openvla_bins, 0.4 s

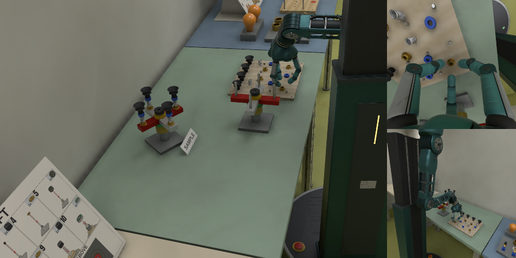R 318 -176 1575, 12 80 59, 28 54 -79, 33, tips 0 -25 153, 22 13 152, -22 13 152. Base. Camera 877, -12 -80 -59

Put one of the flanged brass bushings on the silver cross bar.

129 139 135 128 128 128 29 128 133 127 123 125 127 133 126 127 128 128 128
